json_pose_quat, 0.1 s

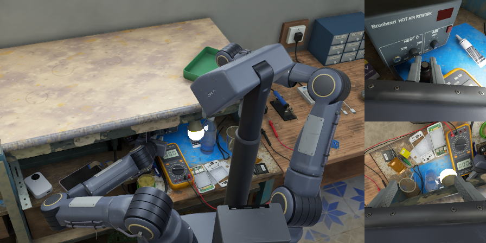R 442 -55 265, 0 0 -100, 0 100 0, 110. L 566 154 37, 85 -30 -43, -33 -94 0, 15. Camera -666 215 1230, 74 -9 -67, -9 -100 4
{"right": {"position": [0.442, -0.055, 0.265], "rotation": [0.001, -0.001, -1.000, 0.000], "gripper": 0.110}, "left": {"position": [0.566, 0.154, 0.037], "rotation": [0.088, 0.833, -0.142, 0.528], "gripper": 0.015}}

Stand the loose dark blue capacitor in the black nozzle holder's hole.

{"left": {"gripper": 0.030}}
